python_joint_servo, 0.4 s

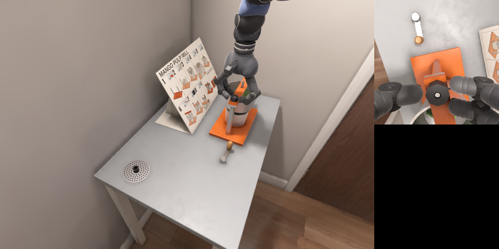R joints 119 33 -117 95 -77 22 141, 821 -211 201, 0 0 -100, 99 15 0, 31, tips 0 -28 158, 15 25 160, -15 26 160. Torso joints 561. Base. Camera 453 280 618, 59 -44 -68, -60 -80 -1
arm.servo_j([2.071, 0.568, -2.040, 1.657, -1.351, 0.390, 2.455])
arm.gripper.move(0.031)
arm.move_thumb(0.000, -0.028, 0.158)
arm.move_index(0.015, 0.025, 0.160)
arm.move_middle(-0.015, 0.026, 0.160)
torso.move(0.561)
base.move(0.000, 0.000, 0.000)

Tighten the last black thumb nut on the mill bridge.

arm.servo_j([2.116, 0.554, -2.111, 1.669, -1.290, 0.416, 1.714])
arm.gripper.move(0.032)
arm.move_thumb(0.000, -0.029, 0.158)
arm.move_index(0.015, 0.026, 0.160)
arm.move_middle(-0.015, 0.027, 0.160)
torso.move(0.562)
